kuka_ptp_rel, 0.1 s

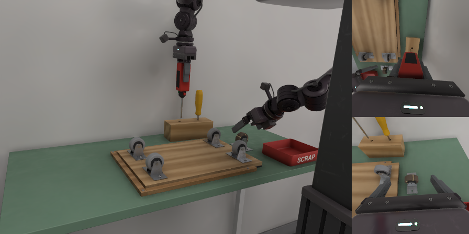R joints 25 41 -101 95 43 -41 -122, 409 -116 86, 74 13 -66, 16 -99 -1, 110. L joints 87 10 -110 57 -71 8 53, 583 79 247, 1 0 -100, 100 6 1, 43. Torso joints 945. Base. Camera -422 479 371, 91 -34 -25, -34 -94 4

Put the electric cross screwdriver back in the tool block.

L: PTP_REL {A1 -0.10, A2 -0.37, A3 -0.13, A4 -0.79, A5 0.04, A6 0.24, A7 -0.35}
L: GRIP(31.8)
